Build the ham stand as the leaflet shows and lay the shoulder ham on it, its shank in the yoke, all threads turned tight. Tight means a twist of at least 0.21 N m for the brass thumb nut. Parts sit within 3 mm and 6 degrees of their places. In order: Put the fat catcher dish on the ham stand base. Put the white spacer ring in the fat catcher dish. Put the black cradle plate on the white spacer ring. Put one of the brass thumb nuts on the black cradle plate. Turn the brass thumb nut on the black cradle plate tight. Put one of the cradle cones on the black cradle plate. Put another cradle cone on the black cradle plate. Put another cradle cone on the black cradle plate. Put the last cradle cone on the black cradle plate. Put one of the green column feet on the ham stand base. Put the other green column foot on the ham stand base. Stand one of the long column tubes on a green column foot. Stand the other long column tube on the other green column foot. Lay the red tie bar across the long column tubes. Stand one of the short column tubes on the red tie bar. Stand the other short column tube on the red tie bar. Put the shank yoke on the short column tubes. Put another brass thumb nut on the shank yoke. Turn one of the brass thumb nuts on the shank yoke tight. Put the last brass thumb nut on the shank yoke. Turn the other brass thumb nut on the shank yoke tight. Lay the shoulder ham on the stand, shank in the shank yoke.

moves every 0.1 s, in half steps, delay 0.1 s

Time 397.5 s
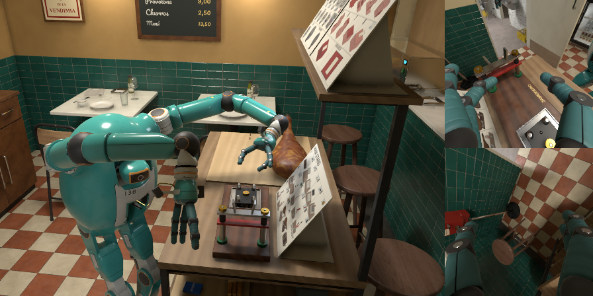C525 R479647429502583445461552576126t500425646i512574647m488574647e405609478 L526657554446541426423513563093t500543645i512408637m488458647e506628650

B497504505
B498505505
B498504505
L502500500 B498504505
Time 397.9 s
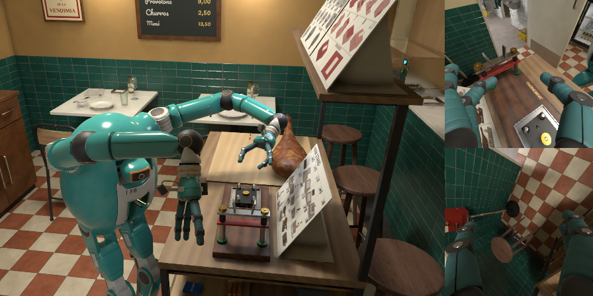C525 R481647433503583445460552576126t500425646i512574647m488574647e407609480 L527657558447541425422513562093t500543645i512408637m488458647e505628653

B497504504
B497504504
B498503504
B498503504
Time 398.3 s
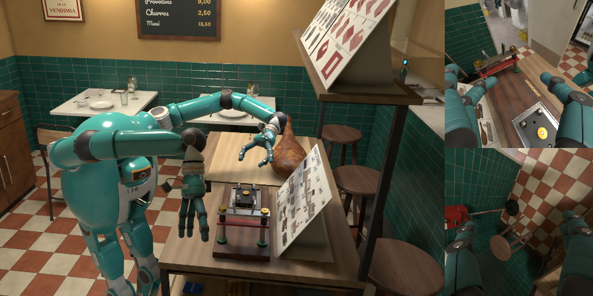C525 R483647436504583445459552575126t500425646i512574647m488574647e408609482 L527657562448541425422513561093t500543645i512408637m488458647e504628657

B498503503
B499502503
B499502503
B499502502
